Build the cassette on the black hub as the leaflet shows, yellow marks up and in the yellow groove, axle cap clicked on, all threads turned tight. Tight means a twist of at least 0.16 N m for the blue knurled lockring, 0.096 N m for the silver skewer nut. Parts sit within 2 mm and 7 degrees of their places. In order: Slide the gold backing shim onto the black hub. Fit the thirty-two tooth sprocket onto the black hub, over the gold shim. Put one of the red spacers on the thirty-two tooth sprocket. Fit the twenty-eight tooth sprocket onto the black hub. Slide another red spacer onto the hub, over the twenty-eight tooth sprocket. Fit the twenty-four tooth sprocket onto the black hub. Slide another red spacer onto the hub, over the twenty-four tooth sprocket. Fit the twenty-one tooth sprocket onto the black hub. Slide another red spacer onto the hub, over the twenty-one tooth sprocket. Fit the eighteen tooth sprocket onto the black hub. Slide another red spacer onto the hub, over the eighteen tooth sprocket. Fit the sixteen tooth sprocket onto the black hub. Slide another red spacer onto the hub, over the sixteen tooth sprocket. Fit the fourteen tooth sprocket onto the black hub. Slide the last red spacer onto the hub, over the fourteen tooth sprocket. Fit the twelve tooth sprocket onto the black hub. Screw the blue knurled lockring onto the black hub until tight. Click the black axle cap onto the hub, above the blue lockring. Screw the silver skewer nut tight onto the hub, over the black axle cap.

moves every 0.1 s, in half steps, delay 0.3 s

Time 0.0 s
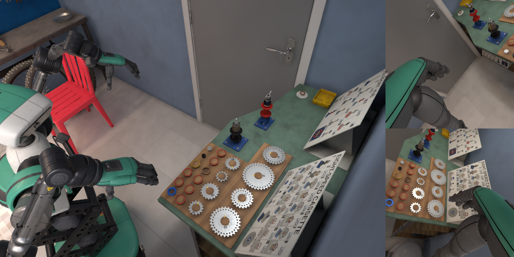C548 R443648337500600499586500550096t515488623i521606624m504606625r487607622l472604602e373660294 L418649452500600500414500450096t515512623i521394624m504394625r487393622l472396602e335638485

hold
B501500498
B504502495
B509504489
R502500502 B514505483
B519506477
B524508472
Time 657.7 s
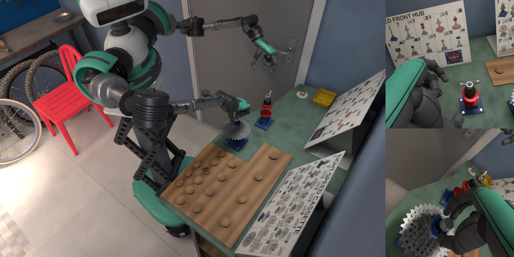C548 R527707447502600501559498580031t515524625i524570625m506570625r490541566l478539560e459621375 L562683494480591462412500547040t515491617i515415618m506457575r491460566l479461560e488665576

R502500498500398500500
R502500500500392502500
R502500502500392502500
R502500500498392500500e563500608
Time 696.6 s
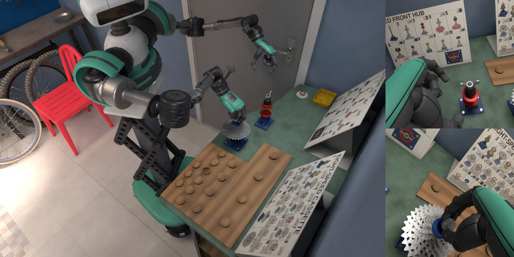C548 R527708448502600498573498432013t510533623i524558624m507564625r490543556l478542550e473636393 L562683494480591462412500547040t515491617i515415618m506457575r491460566l479461560e488666576

R498498498500514500500e506496511
R498498498500524500500t513529488i498490496
R498498498498520500500
hold
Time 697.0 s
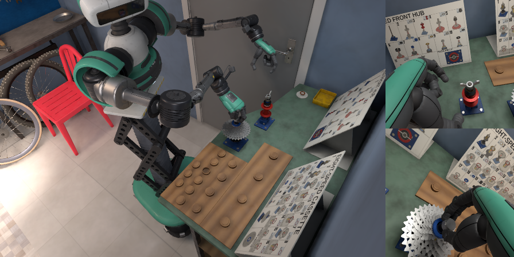C548 R528708448502600498572498431013t510533623i524558624m507564625r490543556l478542550e473636393 L562683494480591462412500547040t515491617i515415618m506457575r491460566l479461560e488666576

R492498497t495521490i498491496m498484493
Rt494513494i498489496m499487494
Rt496511495i498489496m499488495
R491498503t494503498i499495498m500494497r500499502l500499501
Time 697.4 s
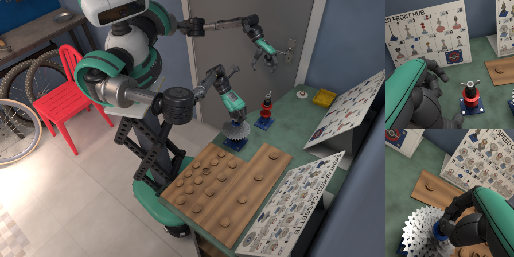C548 R529708448502600497564496423000t525548619i523557624m507561624r490543556l478542550e474636396 L563684495480590462412500547040t515491617i515415618m506457575r491460566l479461560e488666576

R494500501t491487504i501506501m500504500r500498506l501498505
Rt490476505i501513501m500511501r500499506l501498508
Rt489473505i501513501m500512501r500498508l501498506
R489502502502500502500t488470505r500499505l500499504
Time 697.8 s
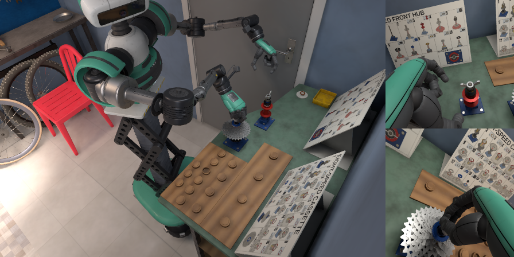C548 R529708447502600497563497423000t525548619i522557624m506560624r490543556l478542550e474636396 L563684494480591462412500547040t515491617i515415618m506457575r491460566l479461560e488666576

Rt486469504l500500502
R492500501t492486500
R494498501t500501500r500500501
Rt503508500m500499500
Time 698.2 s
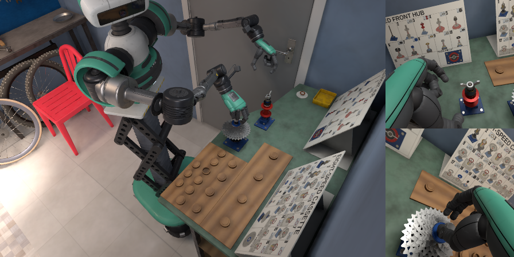C548 R529708447502600498563497422019t523535622i523569625m506570625r490540564l479539558e474636396 L563684494480591462412500547040t515491617i515415618m506457575r491460566l479461560e488666576

hold
Rt502504500
hold
Rt501501500
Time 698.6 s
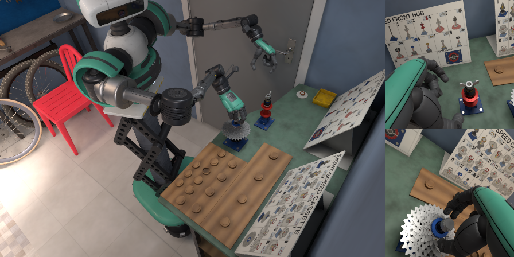C548 R527708448502600498563498423039t513518624i524571625m506572625r490540566l478539559e474636396 L562683494480591462412500547040t515491617i515415618m506457575r491460566l479461560e488666576

hold
R498496500t500497500i500504500m500504500
R496480497500494500500t500491500i500509500m500510500
R491462490500488500500t500486500i500514500m500514500
R475454478500480500500t500485500i500514500m500514500
R457458464500476502500
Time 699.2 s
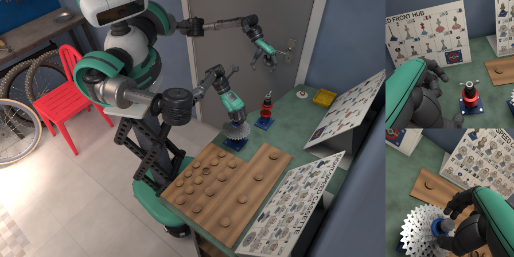C548 R527708448501600498563498423034t515522624i524571625m506571625r490540566l478539559e474636396 L562683494480591462412500547040t515491617i515415618m506457575r491460566l479461560e488666576

R442460450502472502500e445464420
R433462442502472502500e429464413 Le500498500
R427462437502470502500e415468413 Le500500500
R427464439500470502500
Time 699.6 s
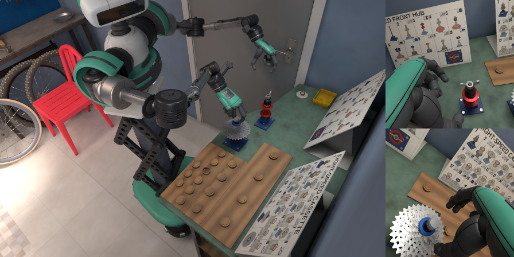C548 R524701445502600498571497430064t515507624i524587625m506587625r490540566l478539559e470631387 L562683494480590462412500547040t515491617i515415618m506457575r491460566l479461560e488666576

R433464442500472502500
R440468447499476504500
R454476460501482504500
R468484472502486502500
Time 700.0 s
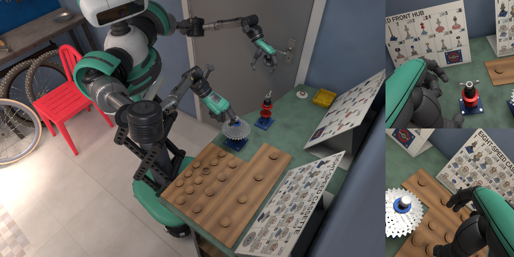C548 R508692432501600499585498448070t515504624i524589625m506589625r490540566l478539559e453624369 L562683494480591462412500547040t515491617i515415618m506457575r491460566l479461560e488666576

R484492487
hold
hold
hold
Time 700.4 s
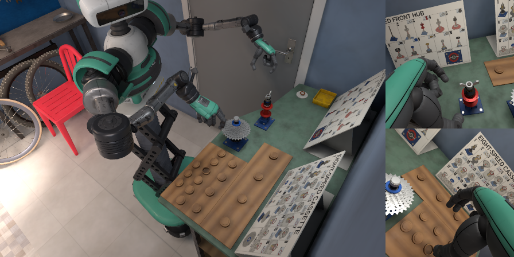C548 R498687423500600500592500461070t515504624i524589625m506589625r490540566l478539559e435624359 L562683494480591462412500547040t515491617i515415618m506457575r491460566l479461560e488666576

hold
hold
hold
hold
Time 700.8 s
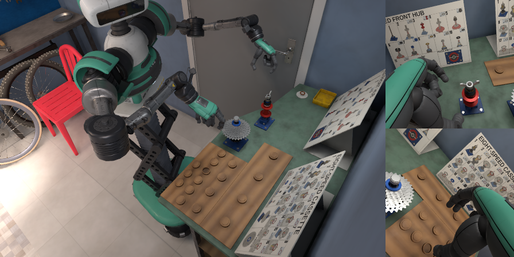C548 R498686423500600500592500462070t515504624i524589625m506589625r490540566l478539559e433624358 L562683494480591462412500547040t515491617i515415618m506457575r491460566l479461560e488666576

hold
hold
hold
hold
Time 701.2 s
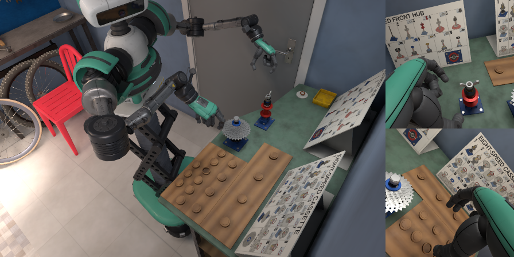C548 R497686423500600500592500462070t515504624i524589625m506589625r490540566l478539559e433624358 L562683494480591462412500547040t515491617i515415618m506457575r491460566l479461560e488666576

hold
hold
hold
hold
